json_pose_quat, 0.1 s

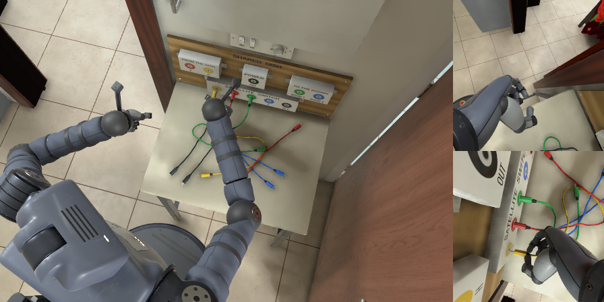R 629 101 85, 31 75 -59, 17 -65 -74, 1, tips 17 35 107, 19 55 109, 7 45 63, -10 43 56, -22 41 51. L 462 252 101, 62 -35 -70, 19 -80 57, 11, tips 17 -29 107, 17 -65 108, 7 -43 74, -10 -40 66, -21 -39 59. Base. Camera 150 -266 1368, 26 17 -95, 54 -84 0
{"right": {"position": [0.629, 0.101, 0.085], "rotation": [0.417, -0.891, -0.011, -0.179], "gripper": 0.001, "thumb": [0.017, 0.035, 0.107], "index": [0.019, 0.055, 0.109], "middle": [0.007, 0.045, 0.063], "ring": [-0.010, 0.043, 0.056], "little": [-0.022, 0.041, 0.051]}, "left": {"position": [0.462, 0.252, 0.101], "rotation": [0.257, 0.902, 0.189, 0.292], "gripper": 0.011, "thumb": [0.017, -0.029, 0.107], "index": [0.017, -0.065, 0.108], "middle": [0.007, -0.043, 0.074], "ring": [-0.010, -0.040, 0.066], "little": [-0.021, -0.039, 0.059]}, "base": [0.000, 0.000, 0.000]}

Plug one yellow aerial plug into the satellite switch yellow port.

{"right": {"gripper": 0.000, "thumb": [0.020, 0.051, 0.097], "index": [0.023, 0.039, 0.098], "little": [-0.021, 0.041, 0.051]}, "left": {"gripper": 0.010, "thumb": [0.018, -0.028, 0.106], "middle": [0.007, -0.043, 0.075], "little": [-0.021, -0.040, 0.059]}}
